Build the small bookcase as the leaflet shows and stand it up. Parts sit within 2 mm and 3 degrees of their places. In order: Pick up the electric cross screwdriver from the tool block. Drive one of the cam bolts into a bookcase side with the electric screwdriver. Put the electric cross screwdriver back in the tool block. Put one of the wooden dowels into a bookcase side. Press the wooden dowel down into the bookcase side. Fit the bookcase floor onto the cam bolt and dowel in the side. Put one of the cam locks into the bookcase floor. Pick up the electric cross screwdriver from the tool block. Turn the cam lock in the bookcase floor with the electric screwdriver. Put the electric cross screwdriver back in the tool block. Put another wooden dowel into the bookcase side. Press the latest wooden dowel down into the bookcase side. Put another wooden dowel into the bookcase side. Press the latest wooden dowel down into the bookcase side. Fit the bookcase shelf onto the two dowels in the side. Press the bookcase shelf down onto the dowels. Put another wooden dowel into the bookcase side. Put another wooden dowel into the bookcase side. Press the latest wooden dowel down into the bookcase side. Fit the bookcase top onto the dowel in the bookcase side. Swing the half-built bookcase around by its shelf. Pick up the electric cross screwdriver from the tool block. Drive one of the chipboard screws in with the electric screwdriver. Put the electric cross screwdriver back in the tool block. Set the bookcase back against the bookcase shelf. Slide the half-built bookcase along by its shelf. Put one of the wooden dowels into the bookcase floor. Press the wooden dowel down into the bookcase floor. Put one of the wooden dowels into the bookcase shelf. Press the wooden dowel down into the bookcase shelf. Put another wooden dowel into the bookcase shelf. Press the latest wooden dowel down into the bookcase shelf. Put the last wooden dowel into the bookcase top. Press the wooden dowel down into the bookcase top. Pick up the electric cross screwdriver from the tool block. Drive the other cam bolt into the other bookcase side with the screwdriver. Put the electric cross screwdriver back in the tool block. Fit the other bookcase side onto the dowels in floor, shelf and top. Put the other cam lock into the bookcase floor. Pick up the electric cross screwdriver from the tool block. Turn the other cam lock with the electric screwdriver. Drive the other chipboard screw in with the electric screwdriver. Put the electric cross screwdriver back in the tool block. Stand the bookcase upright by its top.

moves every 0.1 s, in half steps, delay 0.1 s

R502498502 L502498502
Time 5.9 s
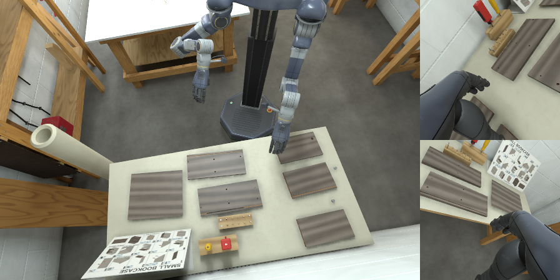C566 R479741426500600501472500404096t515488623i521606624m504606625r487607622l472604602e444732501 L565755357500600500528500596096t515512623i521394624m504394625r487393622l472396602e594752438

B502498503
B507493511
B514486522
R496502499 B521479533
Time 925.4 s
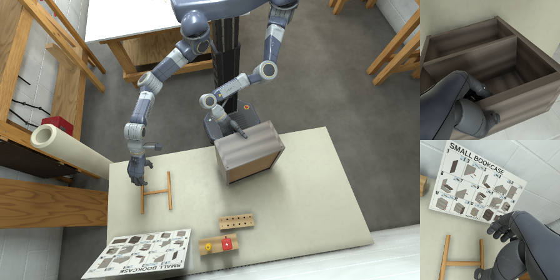C566 R414736313506600496471498404063t514508624i521586626m504585626r488586622l472587609e417704417 L526727350572500431500400500008t515468624i521445625m504444626r488443621l473444610e553701421

Lt500501500i500499500m501500500r500499500l500499500
Lt501501500i500498500m502498500r500498500l500498500
L508500503t500502499i500497500m501497500r500497500l500497500
L501502508t500503499i500497499m500497499r500496500l500497500
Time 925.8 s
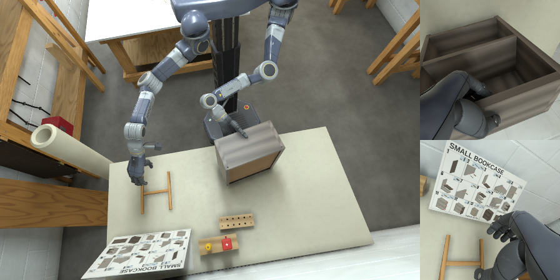C566 R414736313506600496471498404063t514508624i521586626m504585626r488586622l472587609e417704417 L527727350572499431499400500014t515470624i521441626m505441626r488441621l473442610e554701421

L479502527t500508500i500491499m500491499r500490500l501491500
L456502548t500513501i500483500m500483500r500487501l500485500
L438500567t500510501i500486500m499486500r500487501l500488500
L429500574l500489499
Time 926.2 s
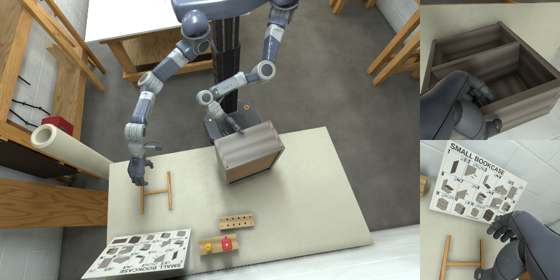C566 R414736313506600496471498404063t514508624i521586626m504585626r488586622l472587609e417704417 L519727359572500431500400500039t515481624i521427625m505426626r488428621l473428610e548702423

L438500565t500501500i500498500
L456498548l500496500
L477498527
hold
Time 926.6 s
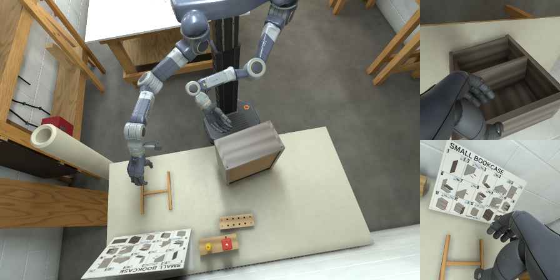C566 R414736313506600496471498404063t514508624i521586626m504585626r488586622l472587609e417704417 L508727369572500431500400500043t515482624i521425625m504424625r488424622l473422609e540702427

hold
hold
L503498504
hold
Rt501496501i500504500m500504500r500504500l501501500 L508492513t500508500i500491500m500492500r500491500l499491500
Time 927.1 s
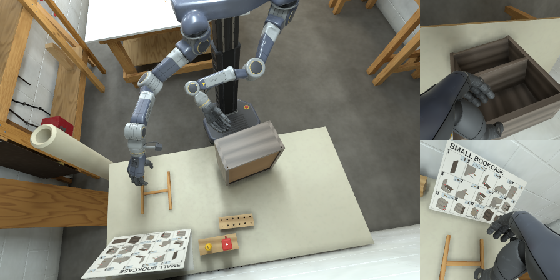C566 R414736313506600496471498404063t514508624i521586626m504585626r488586622l472587609e417704417 L508727369572500431500400500043t515482624i521425625m504424625r488424622l473422610e540702427

L520482530t500514500i500486500m500486500r500486500l500489500
Rt500497500 L519476536498502502500e531480476
L512480529e527424464
L517486522500498500500l500497499e516412468
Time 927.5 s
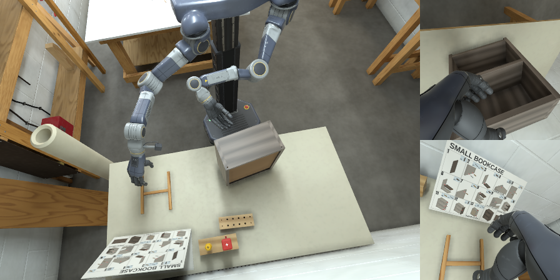C566 R414736313506600496471498404070t515504625i522589626m504589626r488590622l473588609e417704417 L511724374571500430501400501068t515494624i521411625m504411625r488411622l473411609e546696422

L520490517502496498500e512444482
L517490518e509470491
L513488518e507470493
L513488518e505462493
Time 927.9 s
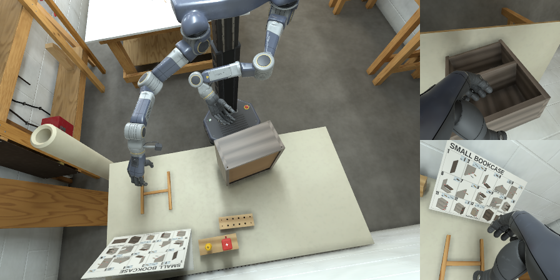C566 R414736313506600496471498404070t515504624i522589626m504589626r487590622l473588609e417704417 L514722378572500430499400500070t515496624i521411625m504411625r488411622l473409608e550686419

L513488518e509466495
L515484524e509462495
Re501498496 L520480532e511448494
L520482530e508456497
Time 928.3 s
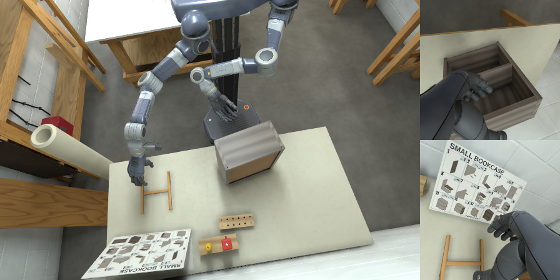C566 R414736313506600496471498404070t515504624i522589626m504589626r488590622l473588609e417704417 L517719382572500430500400500070t515496624i521411625m504411625r488411622l473408608e552677417

Le502480500
hold
hold
hold
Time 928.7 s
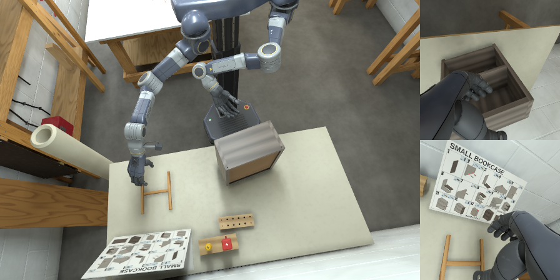C566 R414736313506600496471498404070t515504624i522589626m504589626r488590622l473588609e417704417 L519717385572500431500400500070t515496624i521411625m504411625r488411622l473408608e553674417

L503498504
hold
R505496505
hold
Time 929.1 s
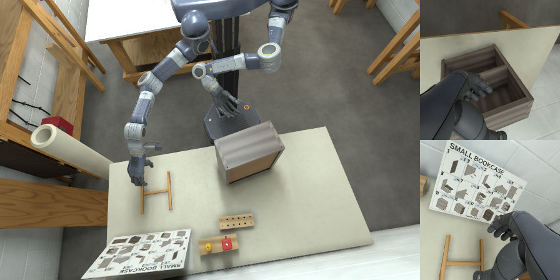C566 R414736313506600496471498404070t515504624i522589626m504589626r487590622l473588609e417704417 L519717385572500431500400500070t515496624i521411625m504411625r488411622l473408608e553674417

hold
hold
hold
hold
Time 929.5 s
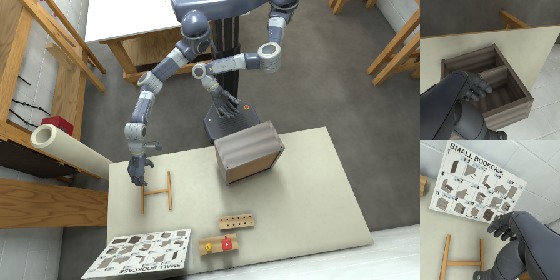C566 R414736313506600496471498404070t515504624i522589626m504589626r488590622l473588609e417704417 L519717385572500431500400500070t515496624i521411625m504411625r488411622l473408608e553674417

hold
hold
hold
hold
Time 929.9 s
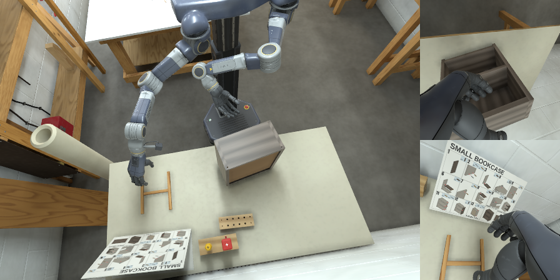C566 R414736313506600496471498404070t515504624i522589626m504589626r488590622l473588609e417704417 L519717385572500431500400500070t515496624i521411625m504411625r488411622l473408608e553674417

done
